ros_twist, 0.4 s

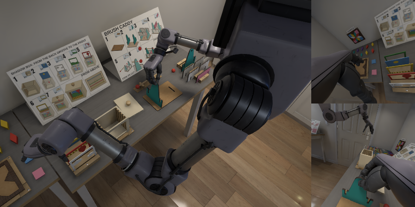R 343 -225 974, -29 36 -89, 50 84 18, 0, tips 15 39 124, 21 54 125, 5 54 125, -12 43 56, -28 40 51. L 540 330 1090, 0 0 -100, -100 0 0, 96, tips 15 12 123, 26 -105 124, 5 -106 125, -16 -106 122, -40 -102 103. Base. Camera 123 550 1828, 16 -59 -79, -94 -33 5

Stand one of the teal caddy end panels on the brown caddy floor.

right_twist: {linear: {x: 0.011, y: 0.008, z: -0.002}, angular: {x: -0.06, y: 0.05, z: 0.00}}
right_gripper: {position: 0.000}
right_thumb: {thumb_x: 0.000, thumb_y: 0.000, thumb_z: 0.000}
right_index: {index_x: 0.000, index_y: 0.000, index_z: 0.000}
right_middle: {middle_x: 0.000, middle_y: 0.000, middle_z: 0.000}
right_ring: {ring_x: 0.000, ring_y: 0.000, ring_z: 0.000}
right_little: {little_x: 0.000, little_y: 0.000, little_z: 0.000}
left_twist: {linear: {x: 0.000, y: 0.000, z: 0.000}, angular: {x: 0.00, y: 0.00, z: 0.00}}
left_gripper: {position: 0.096}
left_thumb: {thumb_x: 0.000, thumb_y: 0.000, thumb_z: 0.000}
left_index: {index_x: 0.000, index_y: 0.000, index_z: 0.000}
left_middle: {middle_x: 0.000, middle_y: 0.000, middle_z: 0.000}
left_ring: {ring_x: 0.000, ring_y: 0.000, ring_z: 0.000}
left_little: {little_x: 0.000, little_y: 0.000, little_z: 0.000}
cmd_vel: {linear: {x: 0.000, y: 0.000}, angular: {z: 0.000}}
